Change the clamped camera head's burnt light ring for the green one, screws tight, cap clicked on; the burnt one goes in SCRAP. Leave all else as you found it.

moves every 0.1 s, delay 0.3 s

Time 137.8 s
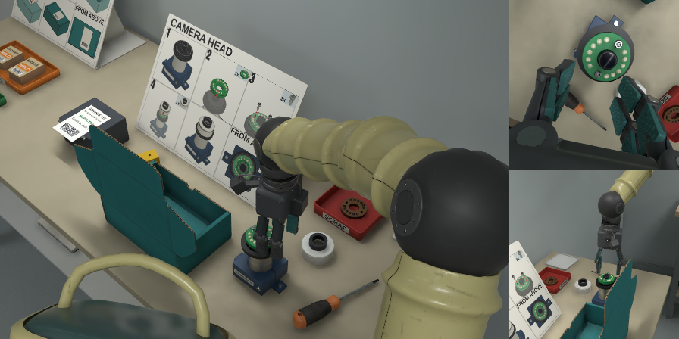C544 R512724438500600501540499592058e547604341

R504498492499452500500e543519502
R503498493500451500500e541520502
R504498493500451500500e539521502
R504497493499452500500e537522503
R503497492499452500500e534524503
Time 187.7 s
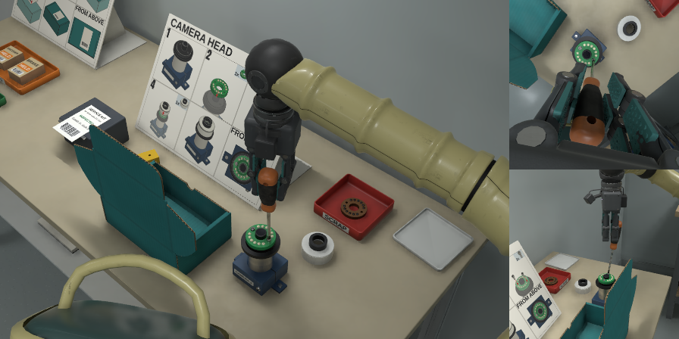C544 R509692440500600500594500467031e597655362

R500503500499556499500e491477490
R500503499499555498500
R500503499499555498500e486474488
R500504499499556498500
R501504500498557499500e483474489
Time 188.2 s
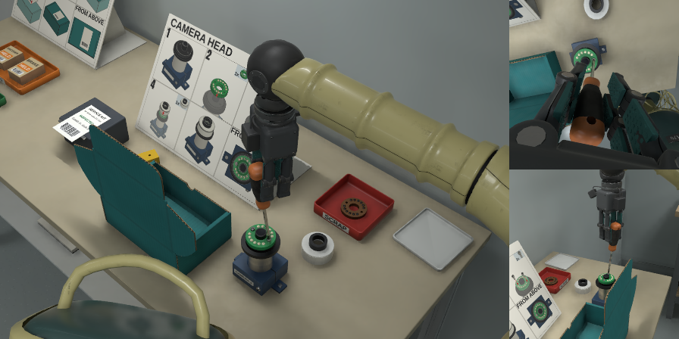C544 R509692440499600500513501401031e593640355

R501504500498558499500e482473489
R500504500498558498500e479472488
R500504499498558498500e475471487
R499504500499558498500e472471486
R500504500499558499500e470472487
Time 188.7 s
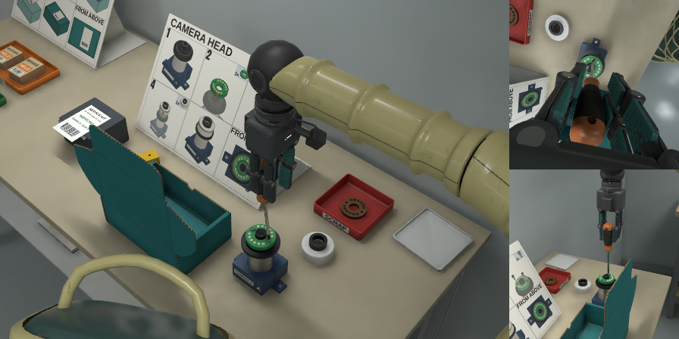C544 R509692440498600501420499439031e585626348

R500504500499558499500e468472487
R500504500498558498500e464472487
R500504500498558498500e461473488
R501504500499558498500e459475488
R501504500499559499500e456476488
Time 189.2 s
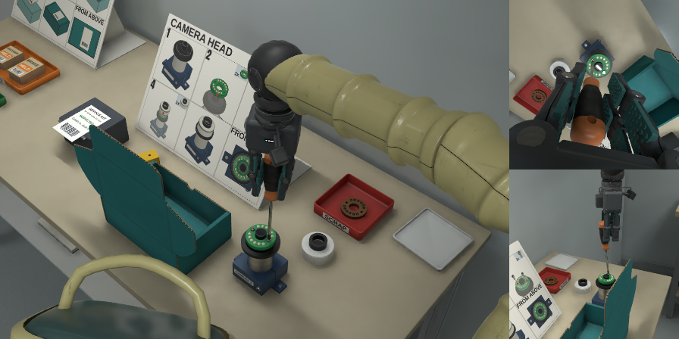C544 R509692440498600501409498541031e570611339

R501504500499558499500e453479489
R501504501499558499500e450481490
R501503501499557499500e448483491
R501501500499544499500
R500496500500521499500
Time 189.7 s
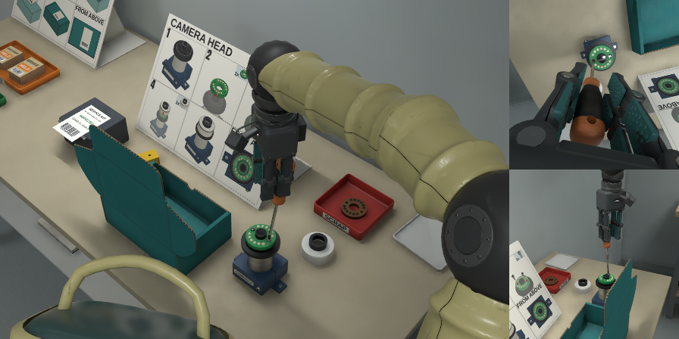C544 R509692440499600501492499600031e548599332

R499495500500490499500e508502501
R499496500500461499500e534510507
R500499500499444500500e547516511
R500500499499440501500
R498500499499440501500e547522514
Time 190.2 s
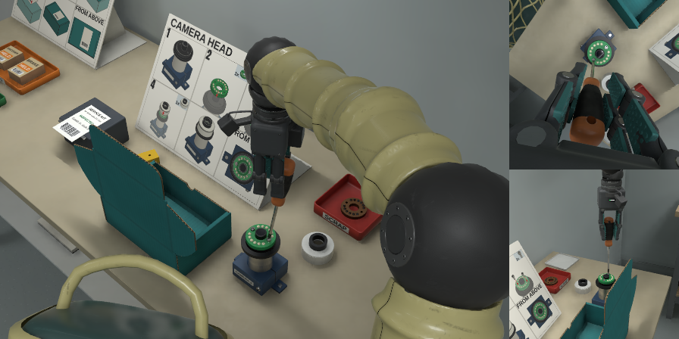C544 R509691440501600501505499600031e544598331

R498500499499440500500e544525516
R500500499500441500500
R500500499500440500500e537528515
R499499498499440500500
R500500500499441500500e531530517
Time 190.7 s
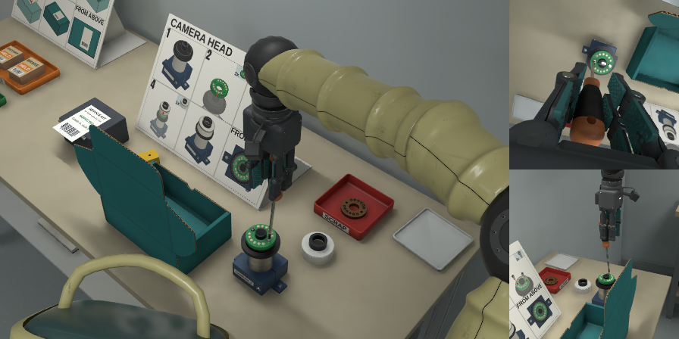C544 R509691440500600500412500548031e568610339

R500500500499442501500
R500501499499442501500e525529516
R500500499500443500500
R500500500500442500500e519529515
R499500500500443500500
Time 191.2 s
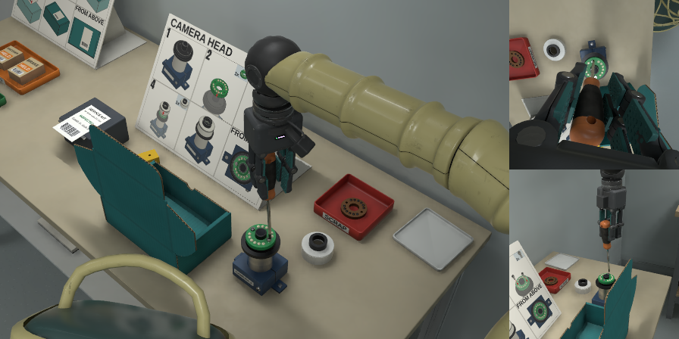C544 R509690439500600499418499443031e584625347

R500501501499445500500e515528515
R500499500499445500500
R500500500500445501500e512526513
R500500500500446501500e511527513
R500500501500446500500
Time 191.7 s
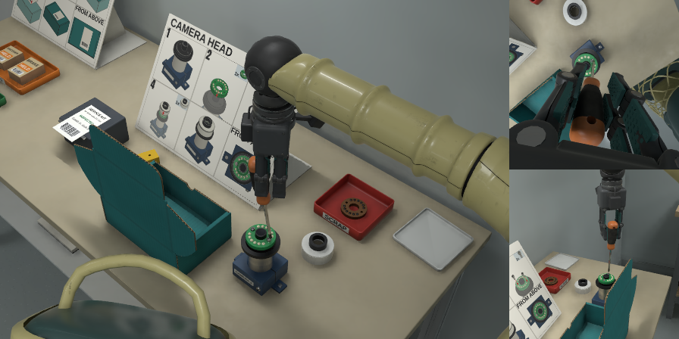C544 R509690440501600499509499400031e592639355

R499500501500446500500e506524513
R498500500500453500500
R500500500500463500500e503516508
R500499500500477500500
hold
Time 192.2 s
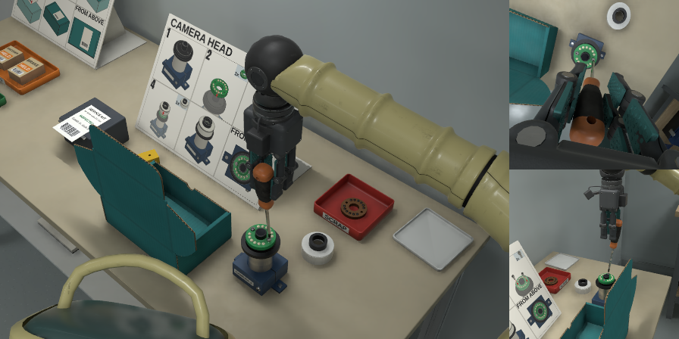C544 R509691440500600500588500452031e596652361

hold
R499504499
R499508499
R500507500
R500503500
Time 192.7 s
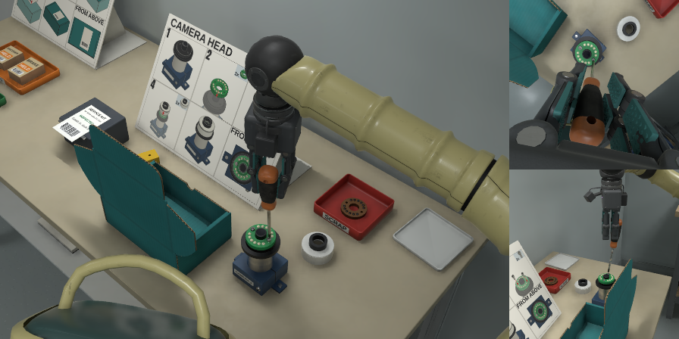C544 R509691440500600500595500470031e597655362

R500503500499500500500
hold
R500503500499504500500
R500503500500523500500e499493497
R499503500500543499500e497485493
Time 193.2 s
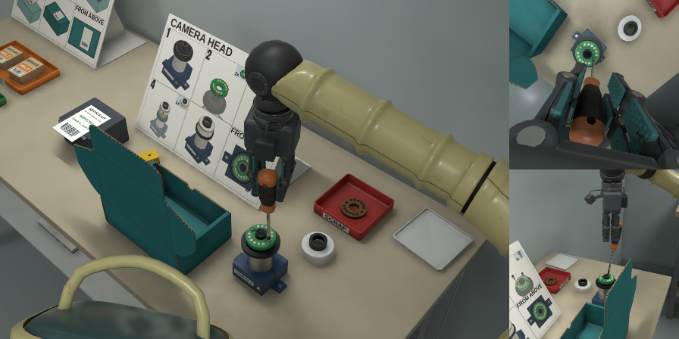C544 R509692440500600500595500470031e597655362

R499503500500553499500
R500503500499555499500e492476489
R500503500499555499500e491477489
R500503500499555499500e489475489
R500503499499555498500e487474489
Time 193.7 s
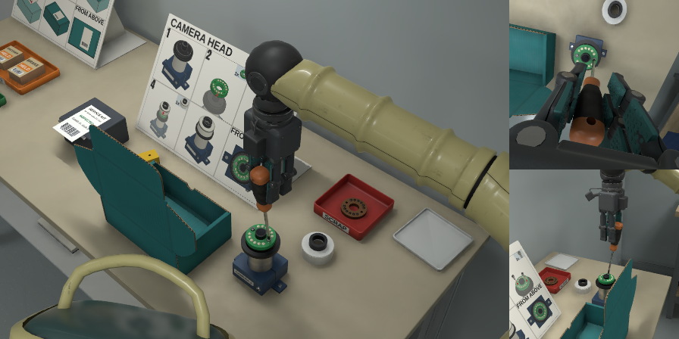C544 R509692439499600500551501414031e595647358

R500503499498556498500
R501503500498557499500e483473488
R501503500498557499500e482474489
R500503499498558498500e479473488
R500503499498558498500
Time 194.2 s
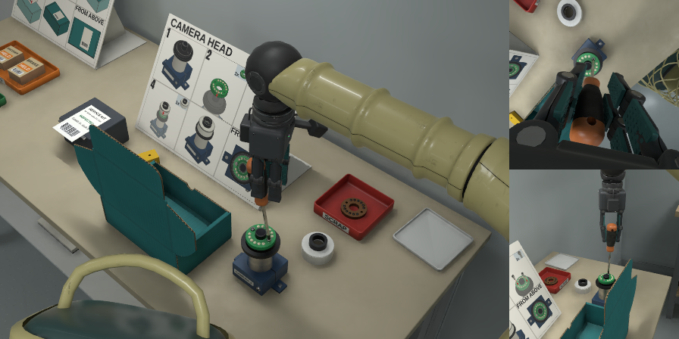C544 R508692440498600501453500412031e589633351

R500504500498558499500e474471487
R500504500499559499500e473473488
R500504500499558499500e470473487
R500504500498558499500e466473487
R501504500498559499500e463473487
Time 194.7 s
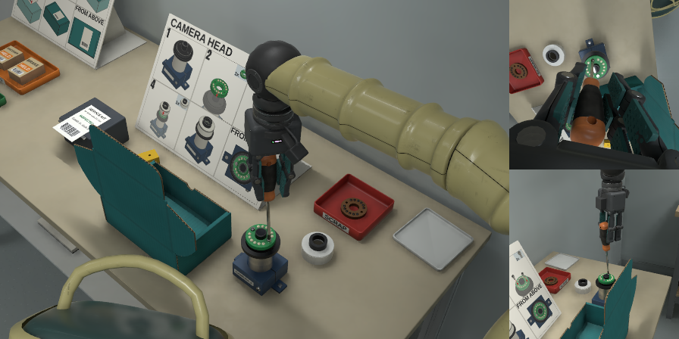C544 R508692440498600501400498500031e578618343

R501504500498558499500e460474488
R501504500499557498500e458476488
R501504500499558498500e454478489
R501503500499558499500e452480489
R501503500499558499500
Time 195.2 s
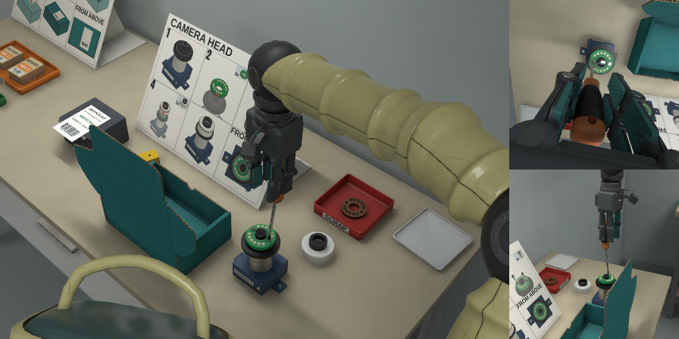C544 R509692440499600501452498588031e559604336

R501500500499543499500e460487493
R500496500500520499500
R500494500500490500500
R499496500500461500500e533511508
R499499500499445500500e547518513
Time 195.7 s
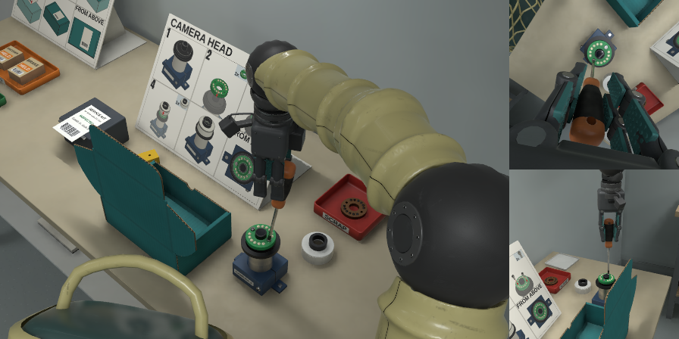C544 R509692440500600500530500595031e540597331

R499501500499441500500
R499500499499441500500e544523515
R498499499500440500500
R499500500500440501500e540527516
R499500499499440501500
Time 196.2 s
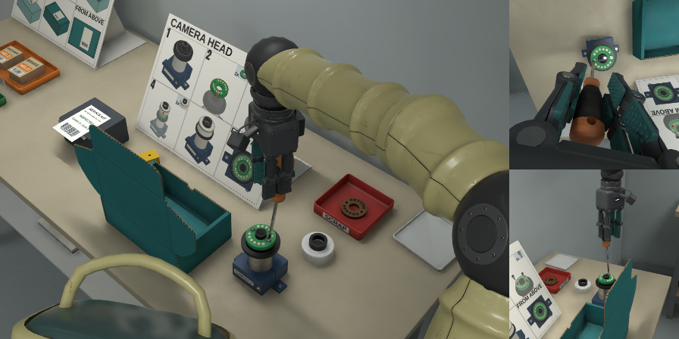C544 R509691440500600500451500587031e556603335

R500500499499440500500e533530517
R499500499500441500500
R500501499500442500500e526529516
R499500498499442500500
R500500499499443500500e521529516
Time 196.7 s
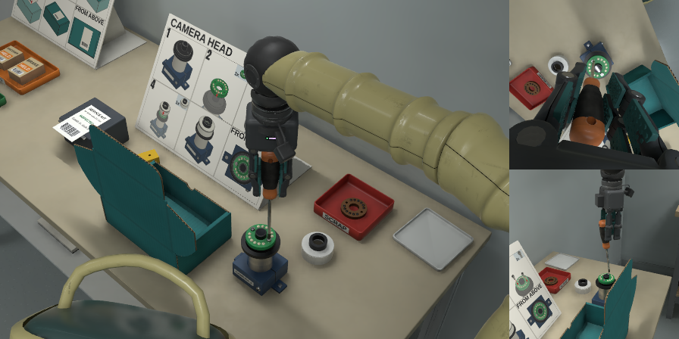C544 R509691440500600500402500483031e579620345

R500500500500442501500
R501500500500443501500e516528514
R500500500500445500500e514528514
R500500500500446500500
R500500500500445500500e510525513
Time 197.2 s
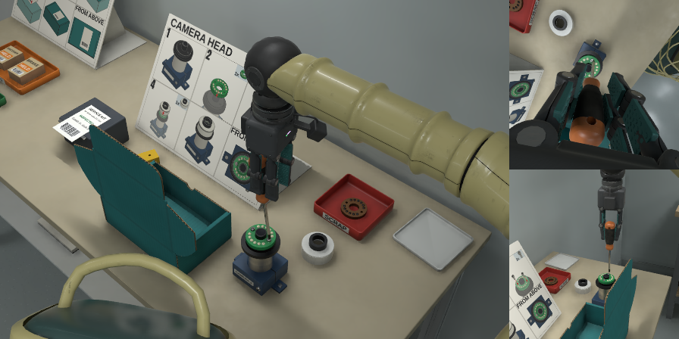C544 R509691439500600500459500409031e589632351

R500500500500446500500
R500500501500446500500e507524513
R499500501500446500500e506525514
R500500501499453500500
R500500500499462500500e503517509
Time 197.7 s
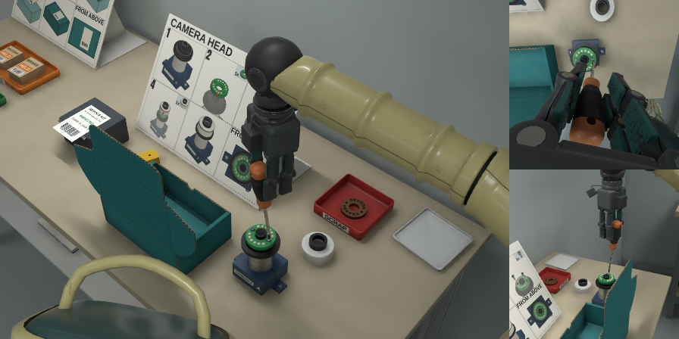C544 R509691439500600500556500417031e595646358

R499499500500477500500
hold
hold
R500500500500500500500
R500500500
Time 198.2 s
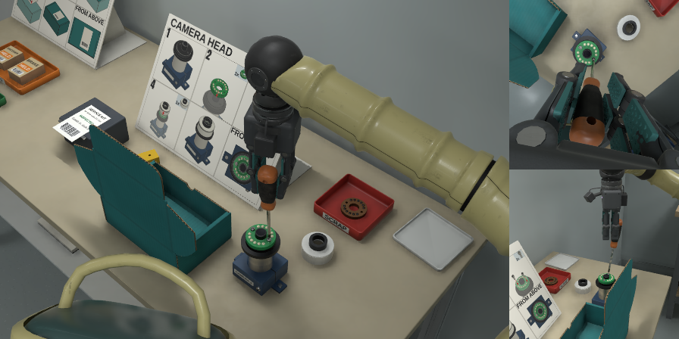C544 R509690440501600500595499470031e597656363

R500502500
R499506499
R500508500
R500505500
hold
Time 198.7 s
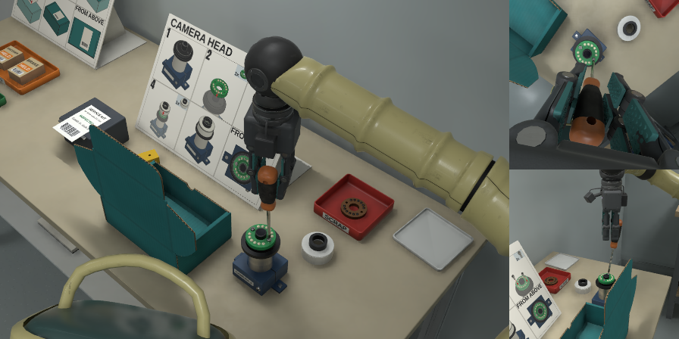C544 R509691440501600500596499470031e597656363

hold
hold
R500503500500523500500e500494496
R500503500500546500500
R500504499500554500500e495479489
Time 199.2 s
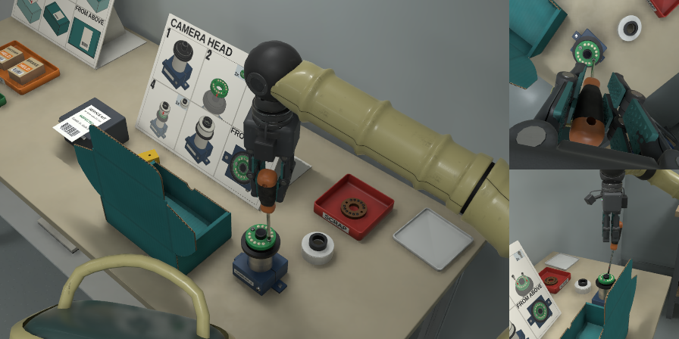C544 R509692440501600500596500470031e597656363

R500504500499555499500e493479490
R500503500499555499500e491476490
R500503500499555498500e489474490
R500503499499556498500
R500503499498555498500e486474488
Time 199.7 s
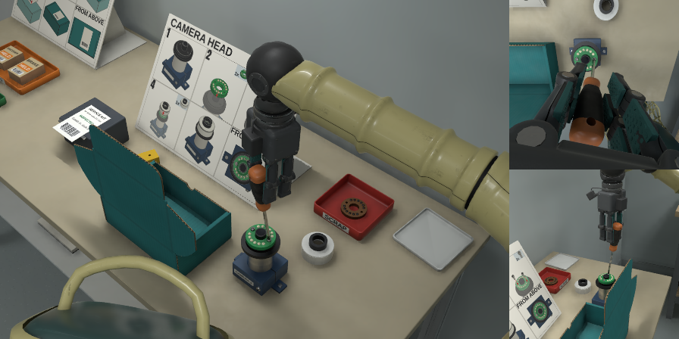C544 R509693440499600500542501409031e596648359

R500503500498556499500
R500503500498557499500e482474489
R500504499498558499500
R500504499498558498500e478472488
R500504499498558499500e476473489
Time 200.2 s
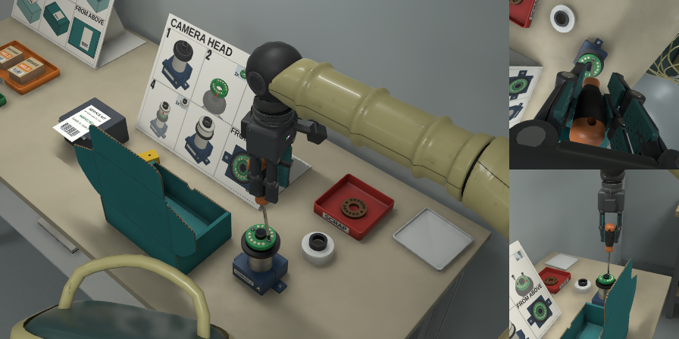C544 R508692440498600501435500424031e588632350

R500504500498558499500e473473488
R501504500498558499500e470473487
R500504500498558499500e467472487
R500504500499558499500e465472487
R501504500499558499500e462474488
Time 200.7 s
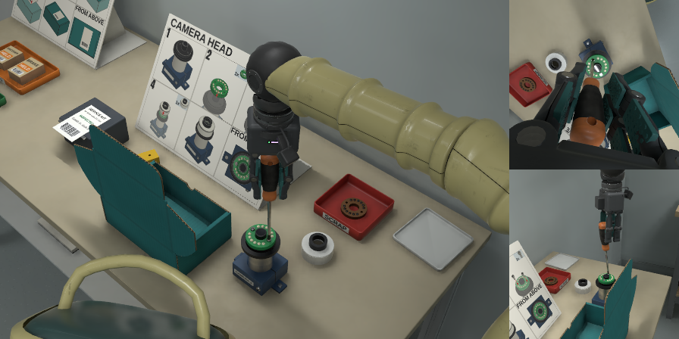C544 R509692440498600501400498510031e579620344

R501504500498559499500e458475488
R501504500498558499500e455477488
R500504500499558498500e453478489
R501503499499558498500e451481490
R501501500499544499500
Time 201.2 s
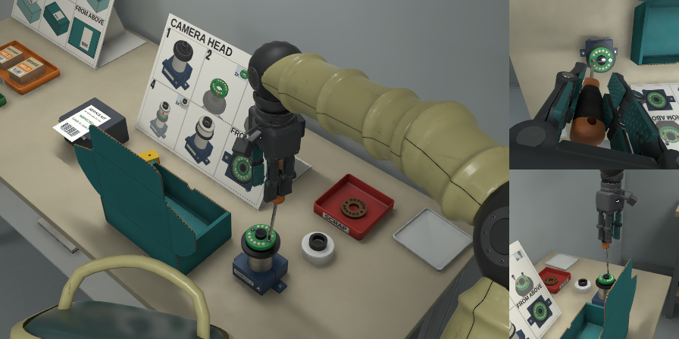C544 R509693440498600501471499596031e557603335

R500496500500520499500
R499495500500489499500
R498496499500461499500e531511507
R499499500499445500500e547518513
R501500500499441501500
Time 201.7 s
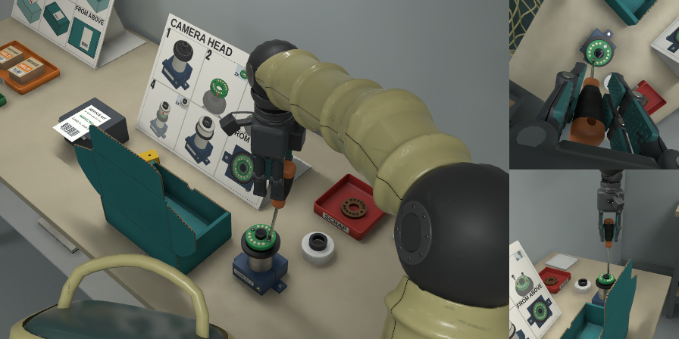C544 R509691440500600501523499597031e544598332

R499500499499441501500e544524515
R498500499500440500500
R499500500500440500500e537528516
R499500499499440500500
R499500499499441500500e531529516
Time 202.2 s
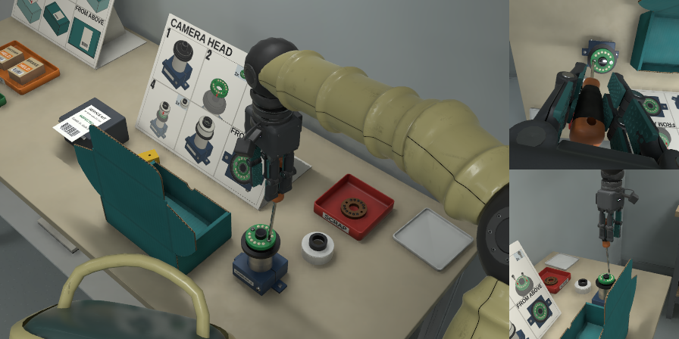C544 R509691440500600501425500566031e567609339

R499500499499442500500
R500500499499443501500e526529516
R500500499500443501500
R500500499500443500500e521529515
R500500499500443500500
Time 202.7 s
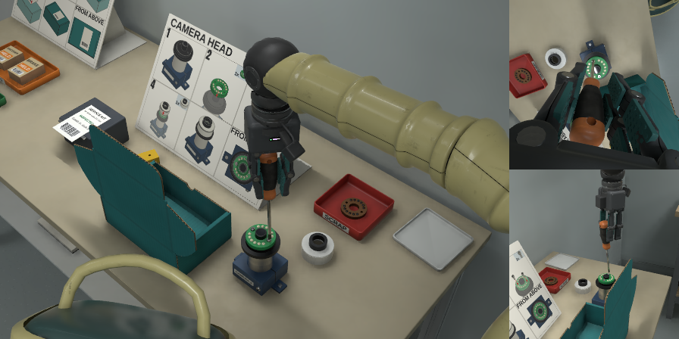C544 R508691439500600500407500463031e583624347

R500500500499443500500e515528515
R500500500499445500500
R500500500500446500500e511526513
R500500500500445500500
R500500500500446500500e509526513
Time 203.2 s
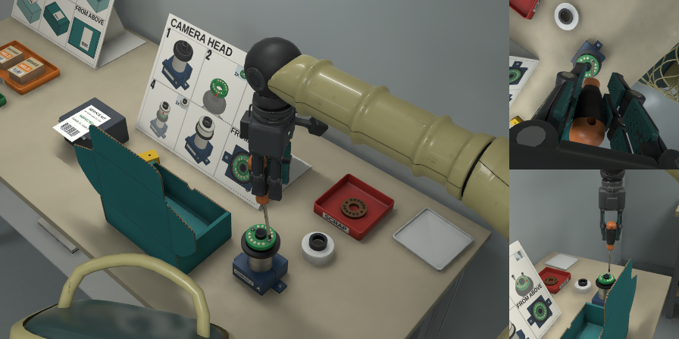C544 R509691439500600499486499401031e592639355

R499500501500446501500
R500500501499445501500e506525513
R500500500499452500500
R500500500500462500500
R499499500500476500500e500502501
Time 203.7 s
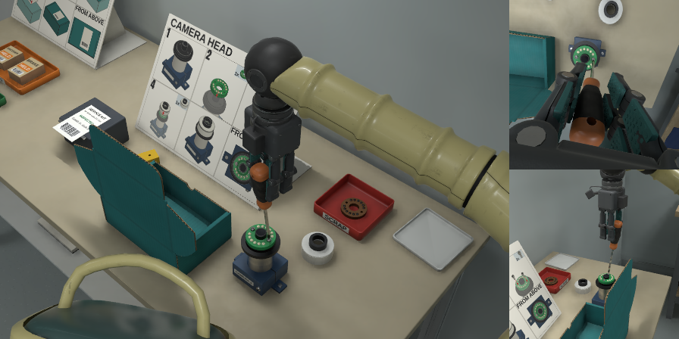C544 R509691440500600500577500437031e597652361

R499499500500490500500
hold
R500500500
hold
R500503500
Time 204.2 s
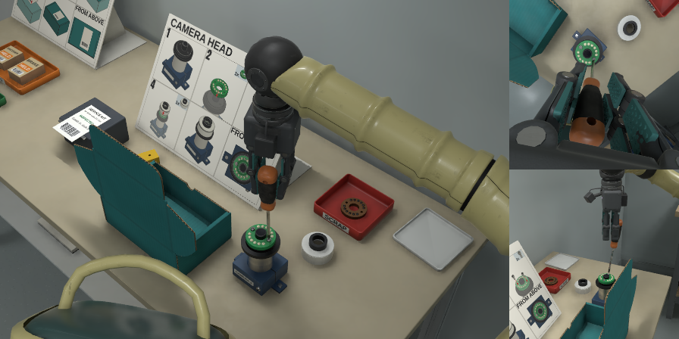C544 R509691440500600500595500470031e597655363

R500508500
R500508500
hold
hold
R500503500500522500500e499493496
R500503500500545500500
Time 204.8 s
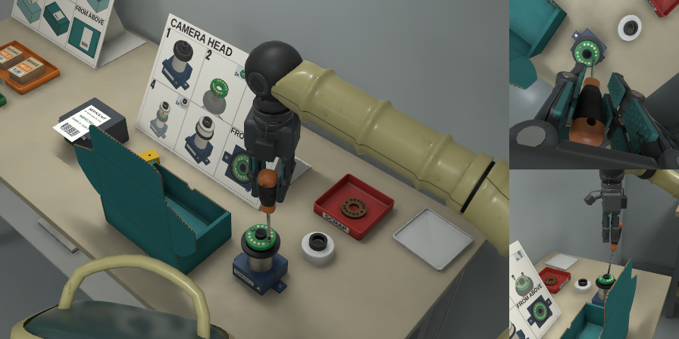C544 R509693440500600500595500470031e597655363

R500503500500555499500e495478489
R500503500500556499500
R501503500499556499500e491475488
R501503499499555498500e489476489
R500503499499555498500
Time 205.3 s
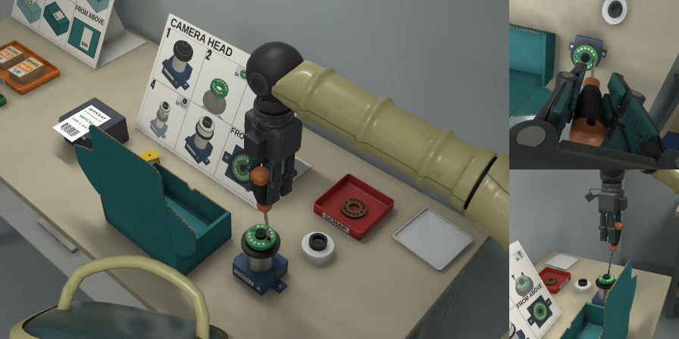C544 R509693440499600500551501414031e595647358

R500504500499555498500e484473489
R500504499498556498500e484474490
R501504500498557499500e481473489
R500504500498558499500e478471487
R500504499498558498500e476472488
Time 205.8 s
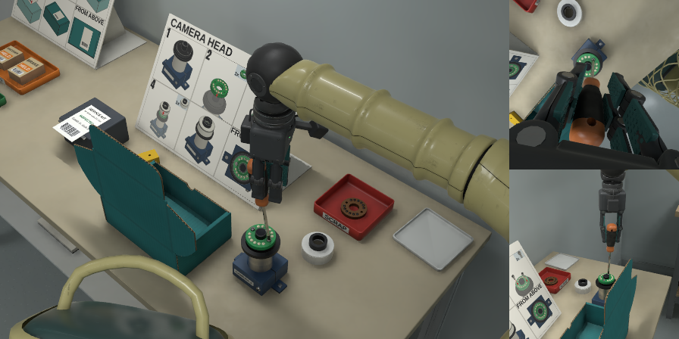C544 R509693440499600501453500412031e589633351

R500504499498559498500e474471487
R500504500499558499500e471472487
R500504500499558499500e469472487
R500504501499558499500e465472488
R500504501498559498500e461473488
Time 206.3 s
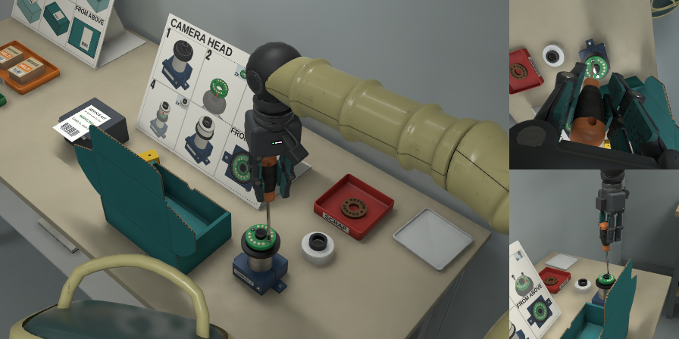C544 R509693440498600501400498499031e578618343

R501504500499558498500e458474487
R501504500499558498500e456475487
R501504500499559499500e454477489
R501504500499558499500e452480490
R501504500499557499500e449483490
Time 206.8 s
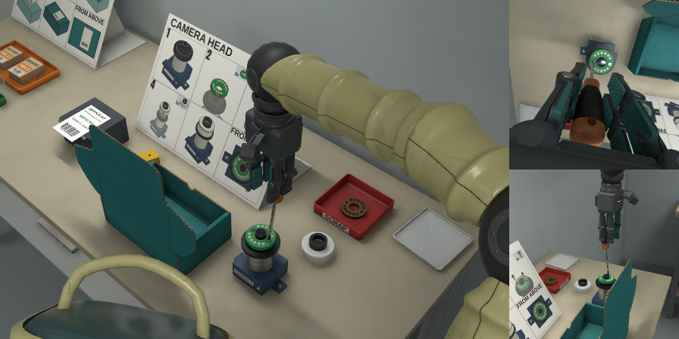C544 R509693440499600501452498588031e559604336

R501501500499543499500e460488492
R500497500500520499500
R500495500500490499500
R499495500500461499500e532510507
R499498500499445500500e548517512
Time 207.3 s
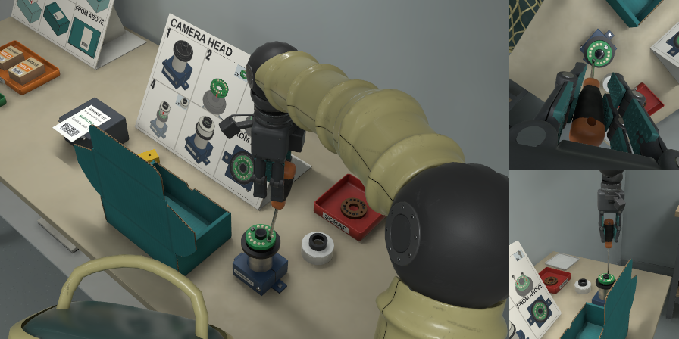C544 R509693440500600500530500595031e539597331

R500501500499440501500
R499501499499441501500e546523514
R498500498500440500500
R499500499500440500500e539527515
R499500499499440500500
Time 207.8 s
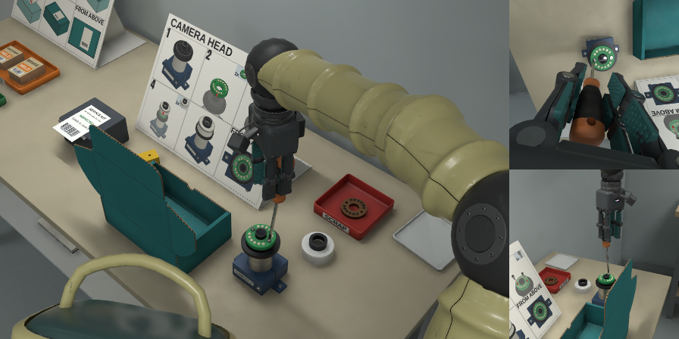C544 R508692440500600500441500581030e561605336

R500500499499440500500e534530517
R500499499499441500500
R500500499499441500500e528530516
R500500499500442501500
R500501500500443501500e522529515
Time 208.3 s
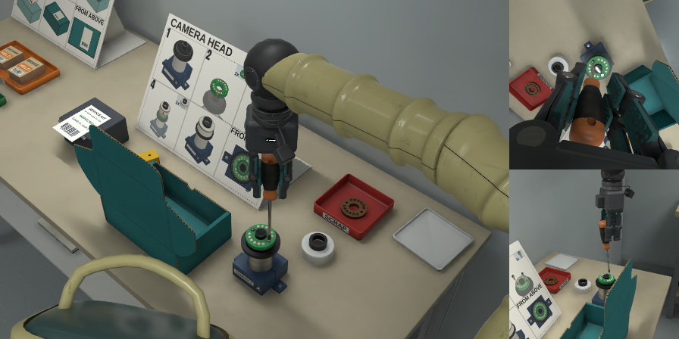C544 R509691439500600500401500483030e579620344

R500500500500442500500
R500500500500443500500e515527515
R500500500499445500500e515528515
R501500500499446500500
R500500501500446500500e510525513
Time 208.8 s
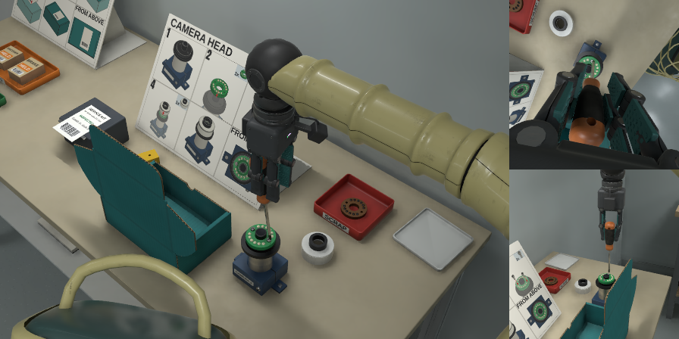C544 R509691439500600500469500405030e590635352

R499499500500445500500
R500500501500445500500e508526513
R500500501500446501500
R499500501500453500500e505522511
R499499500500462500500
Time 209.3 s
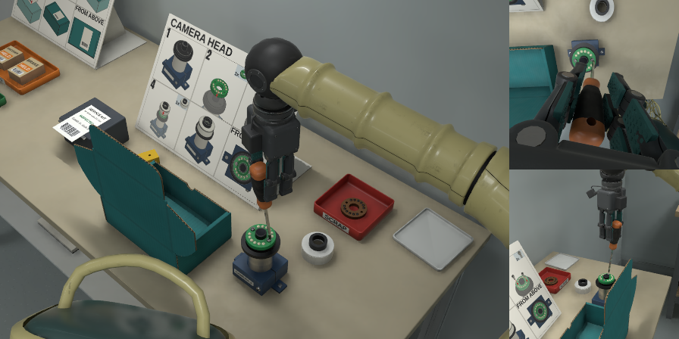C544 R510691440501600500565500424030e596648359

R499500500500477500500
hold
hold
R499504500
R499509499
